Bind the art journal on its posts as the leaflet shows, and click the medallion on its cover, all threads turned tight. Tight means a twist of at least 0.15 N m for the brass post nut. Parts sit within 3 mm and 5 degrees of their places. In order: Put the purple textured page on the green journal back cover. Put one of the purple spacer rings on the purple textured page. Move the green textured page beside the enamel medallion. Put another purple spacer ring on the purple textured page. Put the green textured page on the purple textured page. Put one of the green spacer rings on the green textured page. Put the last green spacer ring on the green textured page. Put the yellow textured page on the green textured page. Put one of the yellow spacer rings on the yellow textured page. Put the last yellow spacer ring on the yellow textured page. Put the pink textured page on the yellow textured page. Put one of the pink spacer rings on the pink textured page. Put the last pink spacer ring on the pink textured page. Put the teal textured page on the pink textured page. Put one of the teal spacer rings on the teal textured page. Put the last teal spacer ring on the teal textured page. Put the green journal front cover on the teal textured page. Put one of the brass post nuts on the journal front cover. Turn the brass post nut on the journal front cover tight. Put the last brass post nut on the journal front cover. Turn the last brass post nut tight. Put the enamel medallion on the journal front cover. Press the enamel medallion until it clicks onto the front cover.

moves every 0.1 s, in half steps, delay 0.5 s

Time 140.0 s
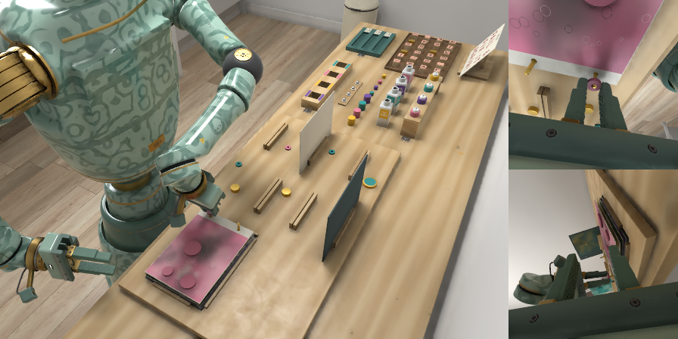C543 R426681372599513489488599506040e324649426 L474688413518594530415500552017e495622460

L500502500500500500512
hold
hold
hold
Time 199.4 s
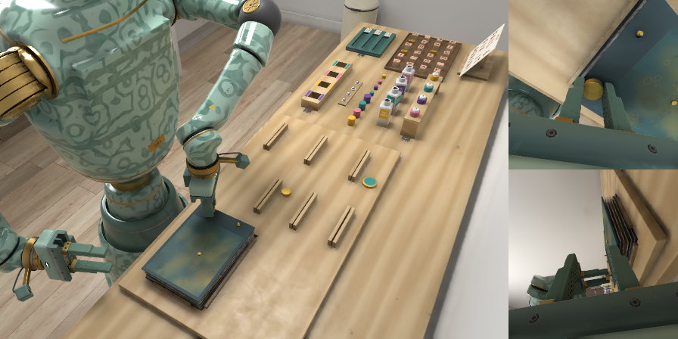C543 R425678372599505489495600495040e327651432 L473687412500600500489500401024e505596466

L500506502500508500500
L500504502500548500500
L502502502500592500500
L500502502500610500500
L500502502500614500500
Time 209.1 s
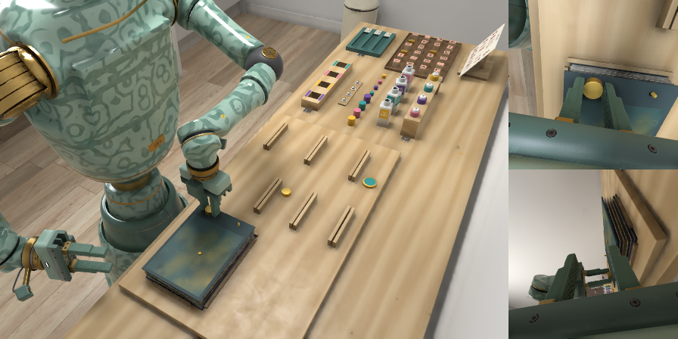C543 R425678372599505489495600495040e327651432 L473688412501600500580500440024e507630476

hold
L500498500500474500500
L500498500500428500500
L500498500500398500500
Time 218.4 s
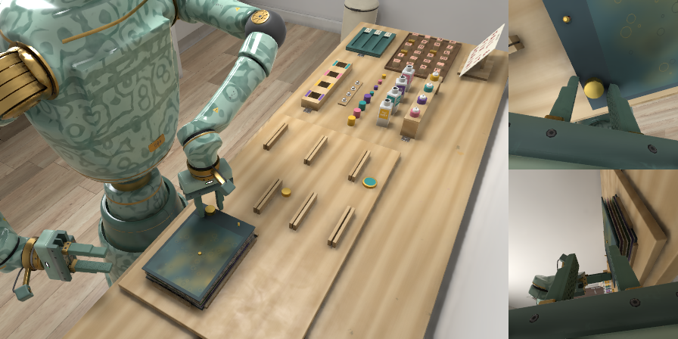C543 R425678372599505489495600495040e327652432 L473688412500600500415500448037e508603469

L500498500500460500500
hold
L502500500500500500500
L502500500500526500500
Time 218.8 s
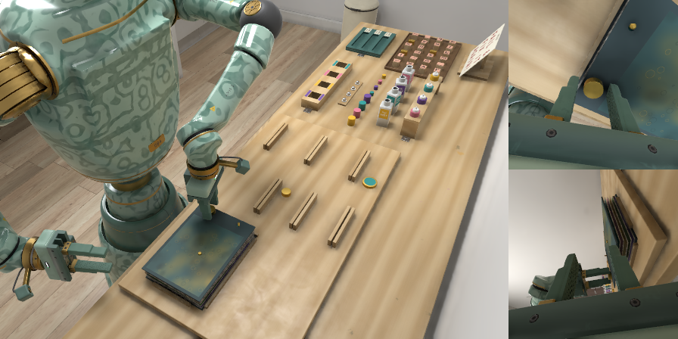C543 R425678372599505489495600495040e327652432 L473688413500600500484500401037e505597466

L502500502500572500493
L500500502500602500504
L500500500500610500500
L500500500500612500500
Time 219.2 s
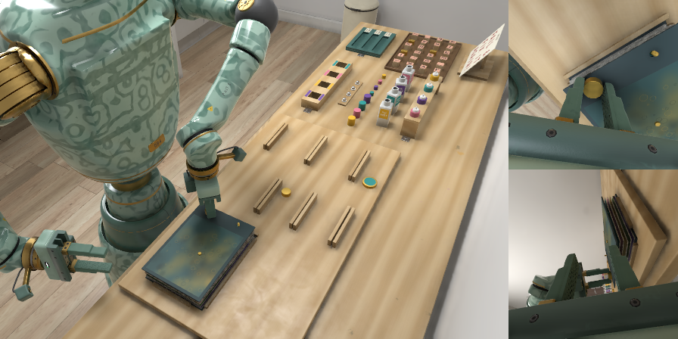C543 R425678372599505489495600495040e327652432 L473688412500600500523500403024e503594465

L500500502500612502500
L500500502500612502500
L502500502500612500500
L502500502500612500500
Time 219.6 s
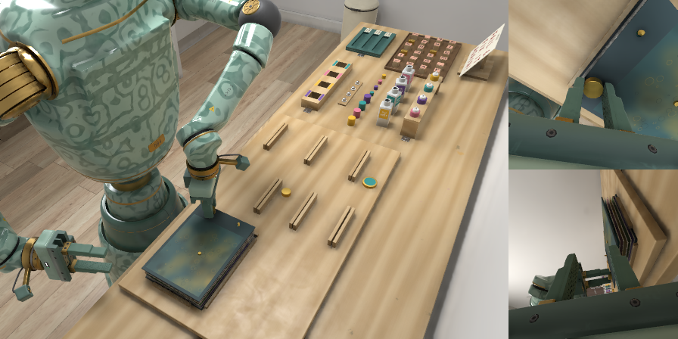C543 R425678372599505489495600495040e327651432 L473688412501600500477500403024e506598467

L502500502500612500500
L502500502500612500500
L502500502500612500500
L502500502500612500500
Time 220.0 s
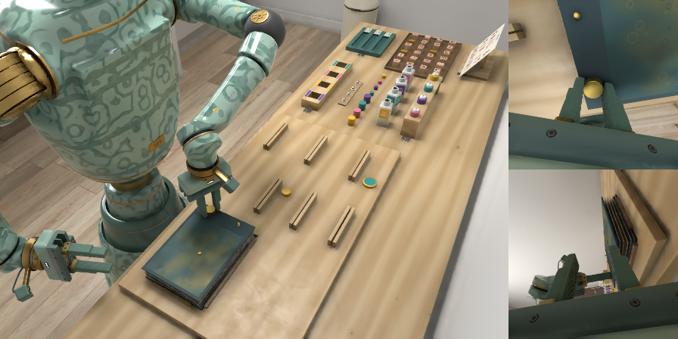C543 R425678372599505489495600495040e327651432 L473688412500600500411500454024e508605469

L502500502500612500500
L502500502500612500500
L502500502500612500500
L502500502500612500500
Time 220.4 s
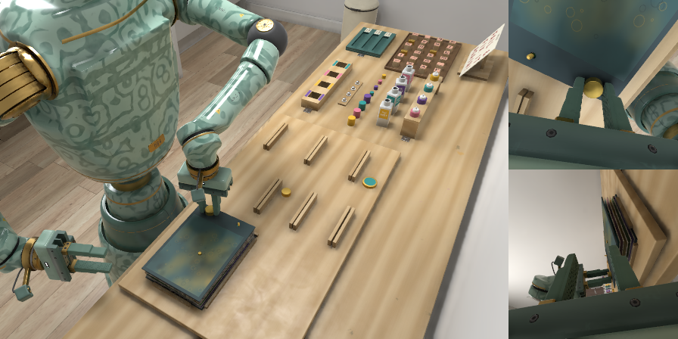C543 R425678372599505489495600495040e327651432 L473688412500600500407500537024e509611471

L502500502500612500500
L502500502500610500500
L502500502500610500500
L502500500498612500500
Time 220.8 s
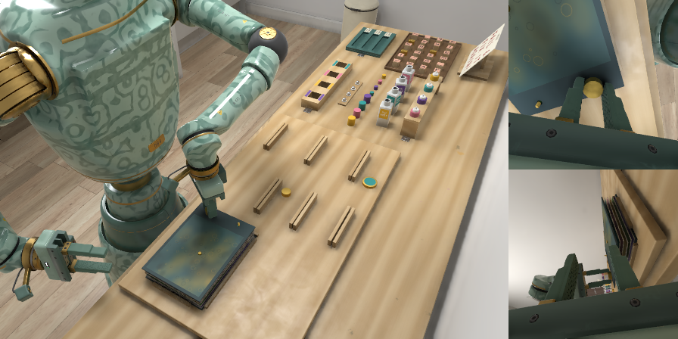C543 R425678372599505489495600495040e327651432 L473688412500600500468500595024e510617473

L502500500498612500500
L502500500500612500500
L502500502500612500500
L502500502500612502500
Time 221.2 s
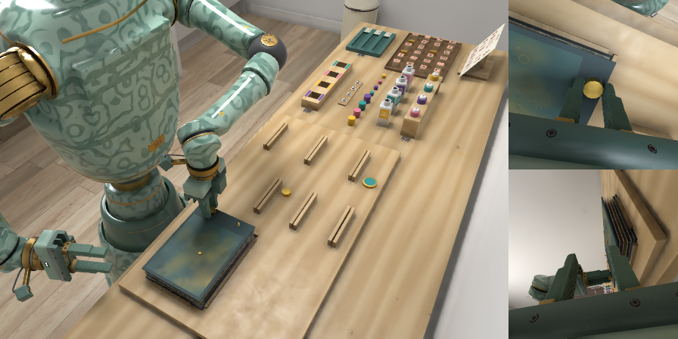C543 R425678372599505489495600495040e327651432 L473688412500600500559500581024e509623474

L502500502500612502500
L502500502500586500500
L502500502500540500500
L500500502500510500500
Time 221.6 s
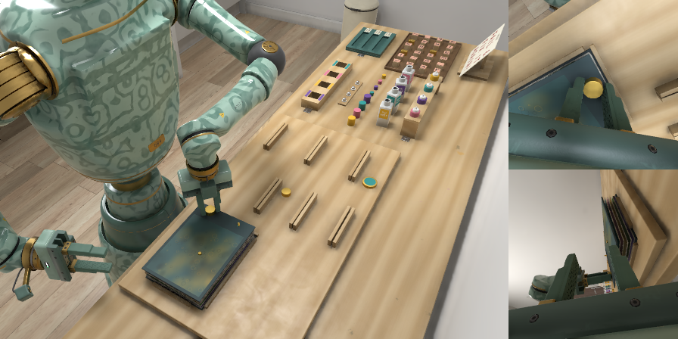C543 R425678372599505489495600495040e327651432 L473688412500600500598500518024e508626475

hold
hold
L500500502500500500513
hold
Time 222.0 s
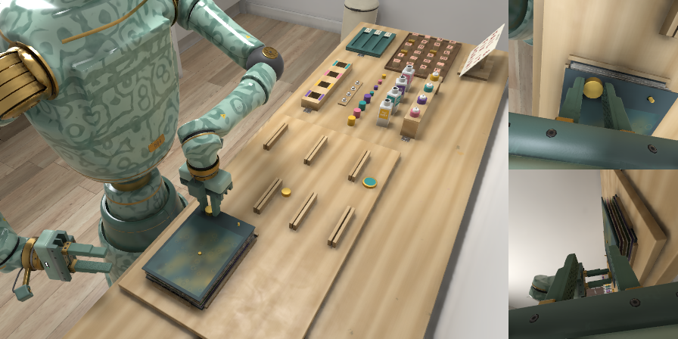C543 R425678372599505489495600495040e327651432 L473688412500600500583500444024e508630476

hold
hold
hold
hold
L500498500500472500500
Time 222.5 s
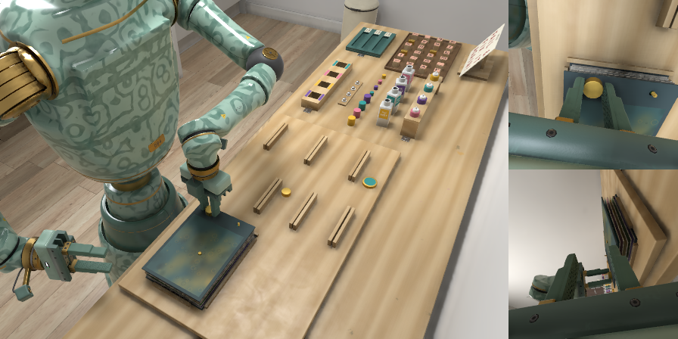C543 R425678372599505489495600495040e327651432 L473688412500600499580500440024e508630477

L500498500500428500500
L500500500502398500500
L498500500502390500500
L500498500500388498500
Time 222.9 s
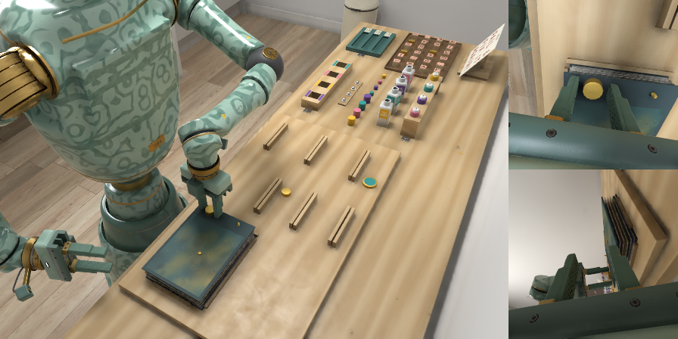C543 R425678372599505489495600495040e327652432 L473688413500600499580500440037e508630477

L500498500500388498500
L500498500500388500500
L500500500500388500500e502486498
L500500500500388500500
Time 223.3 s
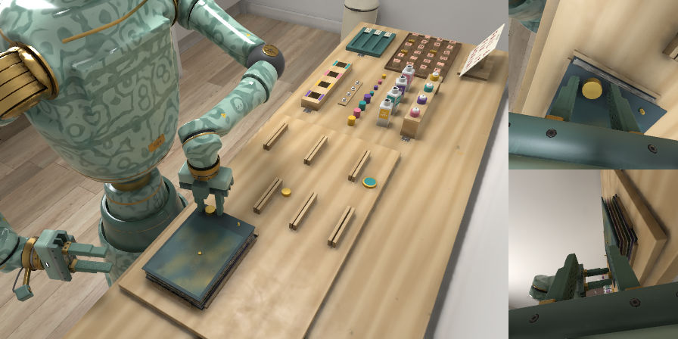C543 R425678372599505489495600495040e327651432 L473688413500600500600500493037e508627475

L498498500500388500500
L500498502500388500500
L500498502500388500500
L500500500500388500500
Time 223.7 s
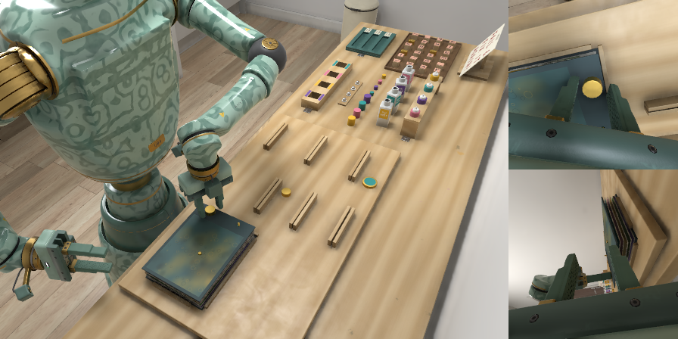C543 R425678372599505489495600495040e327651432 L474688412500600500570500571037e509622474

L498500500502390500500
L500498500502390500500
L500498500500388500500
L500498500500388500500
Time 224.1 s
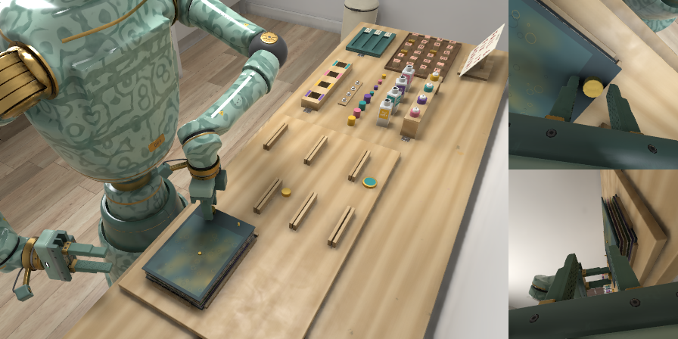C543 R425678372599505489495600495040e327651432 L473688413500600499492501600037e510617473

L500498500500388500500
L500500500500388500500
L500500502500388500500
L500498500502388500500
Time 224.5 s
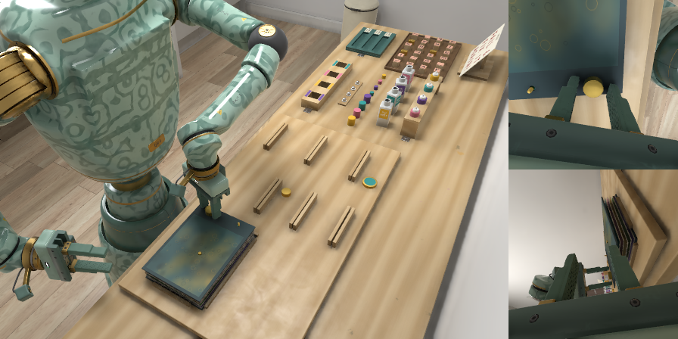C543 R425678372599505489495600495040e327651432 L473688412500600500420500559037e509612472

L500498500502390500500
L500498500500390500500
L500498502500388500500
L500500502500388500500
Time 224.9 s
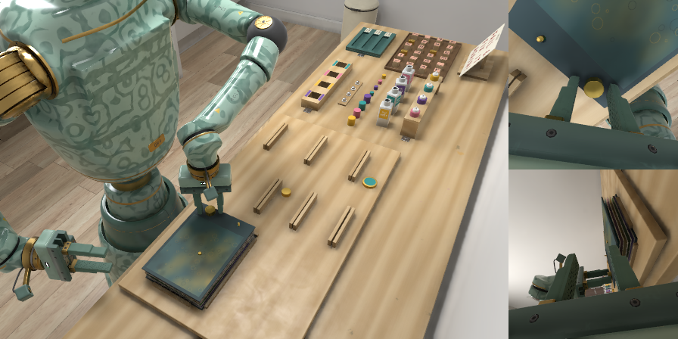C543 R425678372599505489495600495040e327651432 L473688412500600499401500488037e509608470

L498500500500388500500
L500498500500414500481
L500498500500460500500
hold
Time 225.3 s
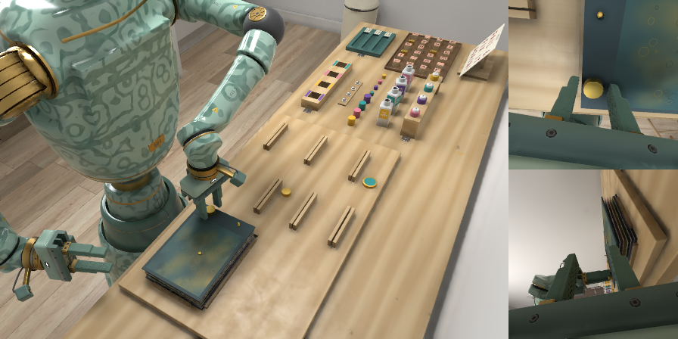C543 R425678372599505489495600495040e327651432 L473688412500600500444500417037e507601468

hold
L500498500500526500493
L500500500500572500504
L500500502500602500500
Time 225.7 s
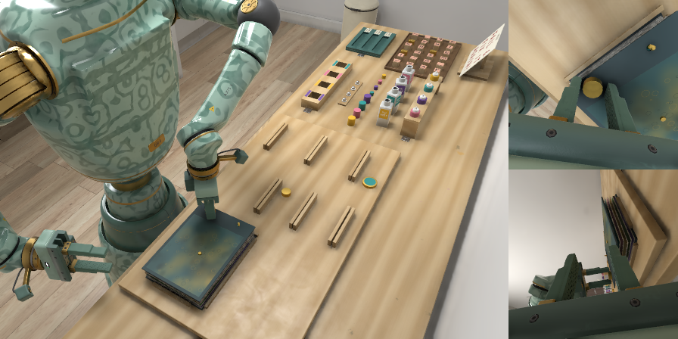C543 R425678372599505489495600495040e327651432 L473688412500600500522500402024e504595466

L500500502500610500500
L500500502500612500500
L500500502500612500500
L500500502500612500500
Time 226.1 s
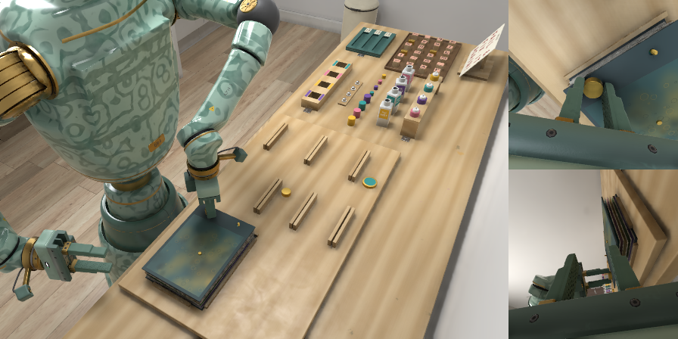C543 R425678372599505489495600495040e327651432 L473688412500600500515500401024e505596466

L500500502500612502500
L502500502500612502500
L502500502500612500500
L502500502500612500500
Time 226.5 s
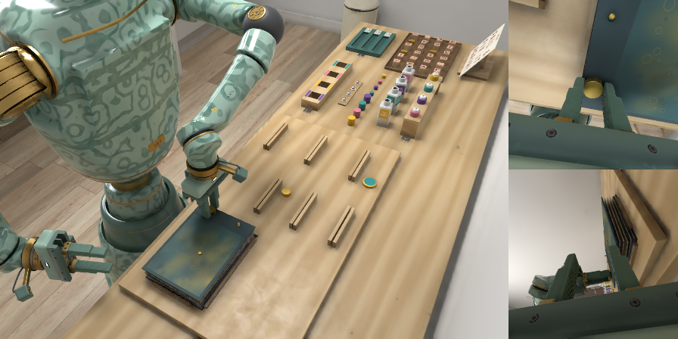C543 R425678372599505489495600495040e327651432 L473688412500600500438500421024e507602468

L502500502500612500500
L502500502500612500500
L502500502500612500500
L504500503500610500500
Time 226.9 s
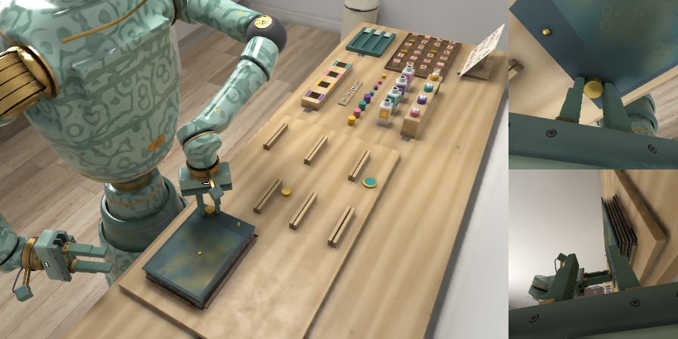C543 R425678372599505489495600495040e327651432 L473688412500600499400500506024e509610471

L504500503500610500500
L504500503500612498500
L504500503498614498500
L502500500498614500500
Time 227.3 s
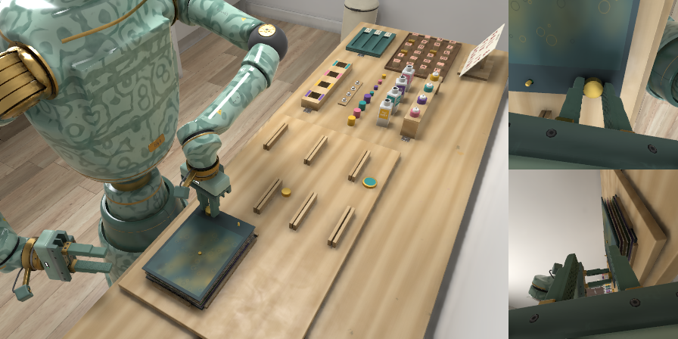C543 R425678372599505489495600495040e327651432 L473688412500600500440500580024e509616473

L498500502500612500500
L499500504500612500500
L499500504500614500500
L502500502500614500500
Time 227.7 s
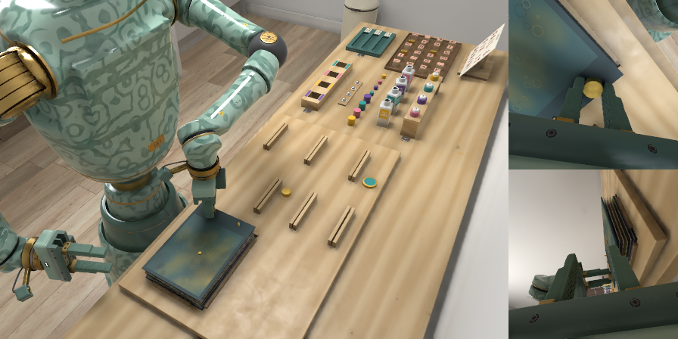C543 R425678372599505489495600495040e327651432 L473688412500600500509500600025e509619474

L502500502500614500500
L502502502500612500500
L502502500500612500500
L500500500500588500500
